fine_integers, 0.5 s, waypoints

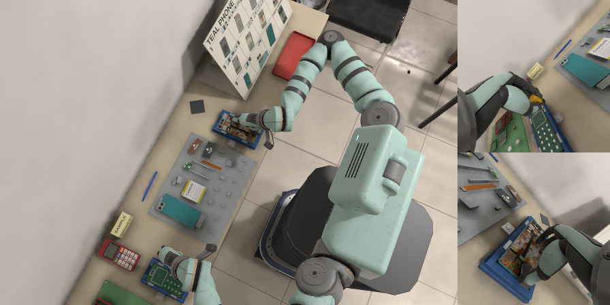R 457 -139 16, 5 0 -100, 100 1 5, 33, tips 13 8 92, 13 71 93, 5 37 62. L 464 340 120, 0 0 -100, -100 -1 0, 5, tips 12 -30 104, 21 -48 105, 5 -48 105. Base. Camera 302 305 1257, 13 -26 -96, -90 -44 0
45703,-13906,1580,21841,22024,585,3267,1291,839,9189,1257,7072,9254,545,3659,6245,46385,33995,11963,-22254,22112,-2,482,1238,-3030,10450,2060,-4752,10545,504,-4792,10512,0,0,0

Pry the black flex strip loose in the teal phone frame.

44808,-13896,2180,21918,22075,633,3232,1260,828,9174,1259,7089,9257,545,3663,6252,46409,34030,12002,-22253,22111,-7,0,1583,-4837,9745,1714,-3461,10017,483,-4109,10211,6,-18,-2
